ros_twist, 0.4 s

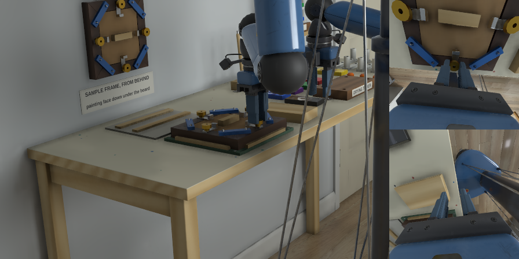R 239 -140 85, 0 0 -100, -99 -17 0, 32. L 246 96 63, 0 0 -100, 8 -100 0, 23. Base. Camera -863 1221 500, 74 -61 -28, -65 -76 -6

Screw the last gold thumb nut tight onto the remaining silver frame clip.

right_twist: {linear: {x: 0.000, y: 0.000, z: 0.000}, angular: {x: 0.00, y: 0.00, z: 0.00}}
right_gripper: {position: 0.032}
left_twist: {linear: {x: 0.000, y: 0.000, z: 0.000}, angular: {x: 0.00, y: 0.00, z: 0.01}}
left_gripper: {position: 0.038}
cmd_vel: {linear: {x: 0.000, y: 0.000}, angular: {z: 0.000}}
